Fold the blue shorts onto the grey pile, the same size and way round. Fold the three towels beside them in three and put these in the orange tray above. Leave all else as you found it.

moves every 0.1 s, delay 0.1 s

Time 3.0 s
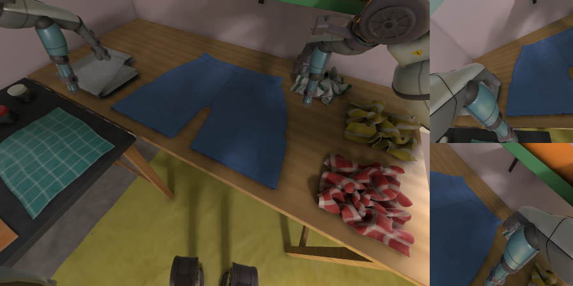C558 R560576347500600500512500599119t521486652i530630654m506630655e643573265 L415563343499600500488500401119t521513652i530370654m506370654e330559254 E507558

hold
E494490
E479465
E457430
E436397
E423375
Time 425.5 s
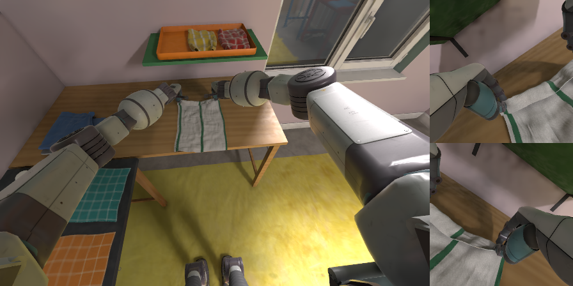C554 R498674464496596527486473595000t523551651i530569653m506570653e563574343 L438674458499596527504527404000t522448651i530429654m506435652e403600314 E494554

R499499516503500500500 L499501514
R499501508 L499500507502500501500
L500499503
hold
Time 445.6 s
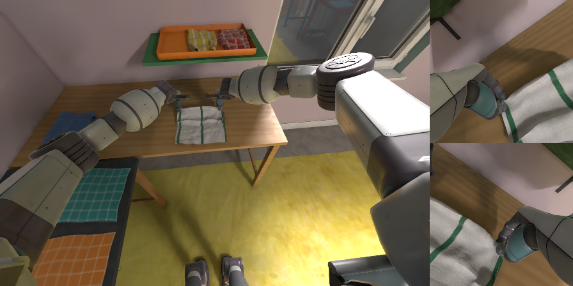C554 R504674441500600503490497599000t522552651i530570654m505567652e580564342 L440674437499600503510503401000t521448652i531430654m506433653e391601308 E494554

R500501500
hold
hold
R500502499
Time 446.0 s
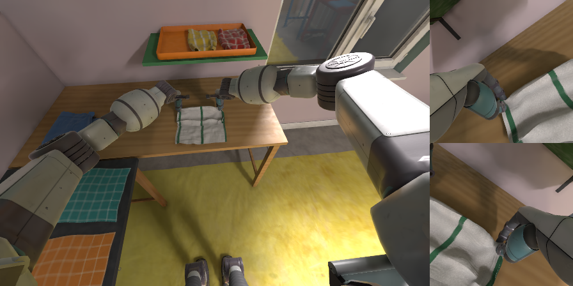C554 R504674441500600502490498599000t522552651i530570654m505567652e580564342 L440674437499600503510503401000t521448652i531430654m506433653e391601307 E494554

R500503499 L501503499
R500503499
hold
hold
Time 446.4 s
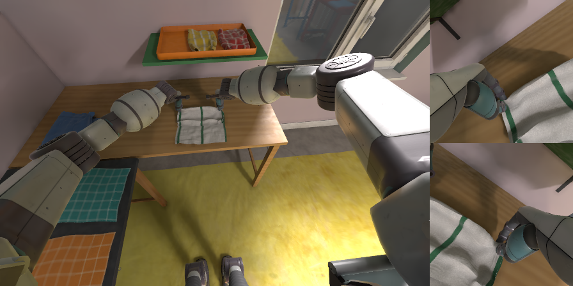C554 R504674440500600502490498599000t522552651i530570654m505567652e580565342 L440675436499600503510503401000t521448652i531430654m506433653e391601307 E494554

hold
hold
R500497498501500500500 L500497498501500500500
R500491496502500500500 L500491496502500500500
R501485493503500501500 L500485493503500500500
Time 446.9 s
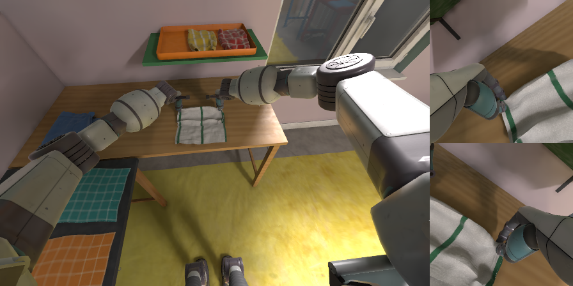C554 R504674440500600503490497599000t522552651i530570654m505567652e580564342 L440674436499600503510504401000t521448652i531430654m506433653e391601307 E494554

R501481490504500501500 L500481490504500500500e483496492
R501480487504500501500 L501480486504500500500
R501480484505500500500 L501479484505501500500
R501482480506500500500e522491494 L501480481506501500500
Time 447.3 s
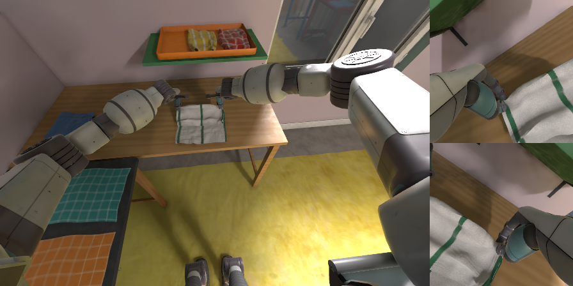C554 R505666436499600509490491599000t522552651i530570654m505567652e587561341 L441666432499600509510509401000t521448652i531430654m506433653e384600304 E494554

R502484477507499501500e524494492 L501483478507501500500
R502484474507499501500e525497490 L503485475507501500500
R503486472507499501500e525501489 L503487473508501501500
R502492471508499501500e522505489 L503492472508501501500
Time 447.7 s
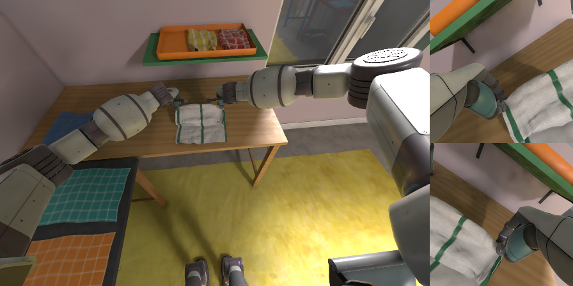C554 R505658427498598519490481598000t522552651i530570654m505567652e597559337 L441658424499598519508519402000t521448652i531430654m506433653e375601296 E494554

R503499471508499501500e521509488 L502500470507501501500
R502502470508499501500e519512488 L502502471507501500500
R502505470507499501500e517514488 L501504471508501500500
R502508469507499501500e515516488 L502507470508501501500
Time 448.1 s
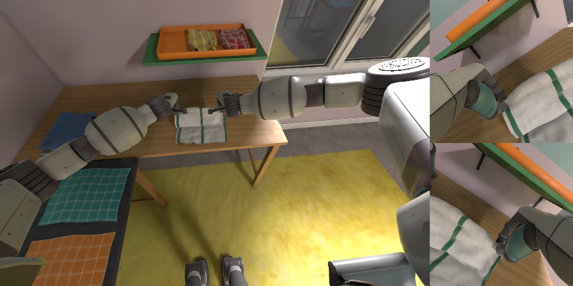C554 R506657416496595530489470595000t522552651i530571654m505567652e605562333 L442657412498595530507530405000t521448652i531430654m506433653e368604286 E494554

R502508470508499501500e513517488 L502507471508501501500
R502510472508499501500e511517488 L502509472508501501500
R502515472508499501500e508520489 L502515473508501500500
R502518474508499501500 L502519475508501500500
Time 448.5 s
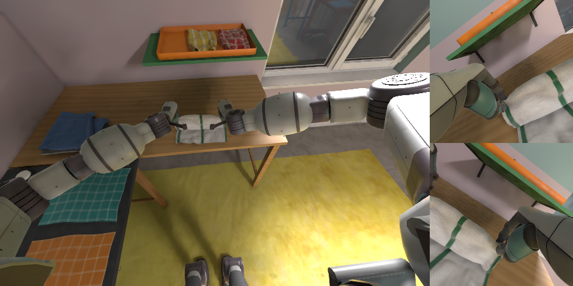C554 R507660405494591540488459591000t522552651i530571654m505567653e611568328 L443660402498591541505541409000t521448652i531430654m506433653e364609275 E494554

R502520475508499501500 L501521476508501501500
R501522476507499501500 L502522476507501501500e498515475
R501522478507499501500 L502521477507500500500e499514477
R501521481506500501500 L501520481506500500500
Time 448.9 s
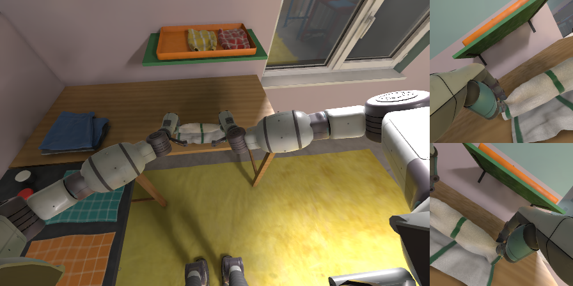C554 R507667395492586550488450586000t522552651i530571654m505567653e613577323 L444667392498586550504550414000t521448652i531430654m506433653e362615264 E494554

R501519484505500500500e497516495 L501519484505500500500
R500515488503500500500 L500515489
R500511492502500500500 L500512491502500500500
R501508495501500500500 L500508495
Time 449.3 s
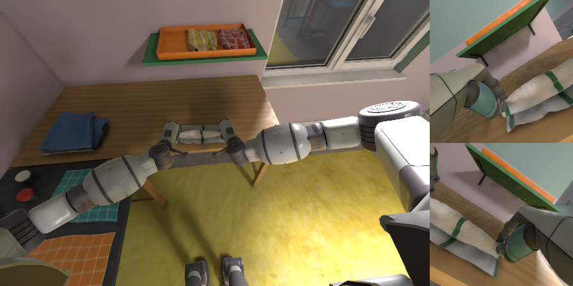C554 R507673390492583555488445582000t522552651i530571654m505567653e613584321 L444673387498583555504555417000t521448652i531430654m506433653e363620257 E494554

hold
hold
hold
hold
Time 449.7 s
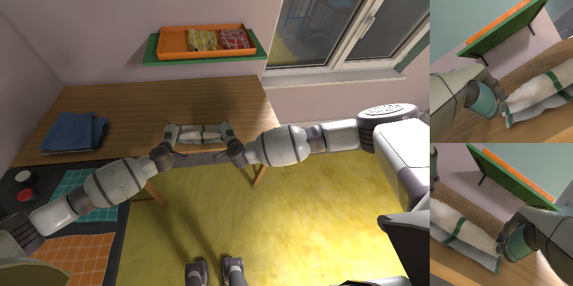C554 R508674389492583556488444582000t522552651i530571654m505567653e613585320 L444674386498583556504556417000t521448652i531430654m506433653e363621256 E494554

hold
hold
R500499501 L500499501
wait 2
R500500500 L500500500
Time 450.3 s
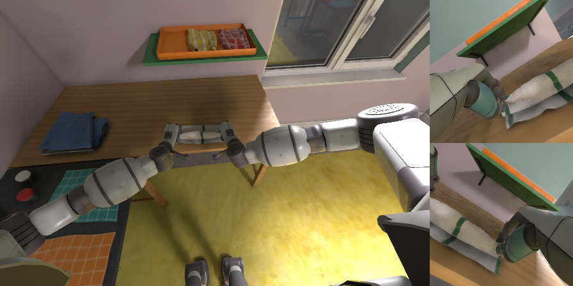C554 R508674389492583555488444582000t522552651i530571654m505567653e613585320 L444674386498583556504556417000t521448652i531430654m506433653e363621256 E494554

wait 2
R500500498 L500500498501500500500
R500501496 L500501496
R501503494501500500500 L500503494
R501504493 L500503493
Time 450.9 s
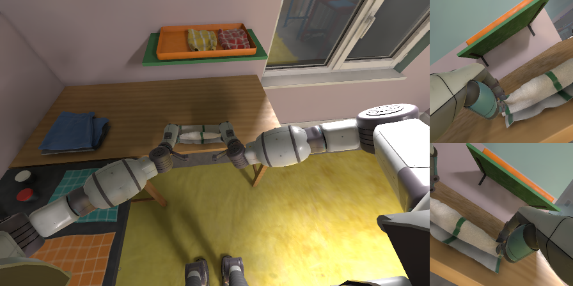C554 R508675388492583555488444582000t522552651i530571654m505567653e613585320 L444675385498582557504557418000t521448652i531430654m506433653e363621255 E494554

R501505491 L500505492501500501500
R501505491501500501500e500503499 L501505492
R501507491 L501507491501500500500
R500507491 L501507491501500500500
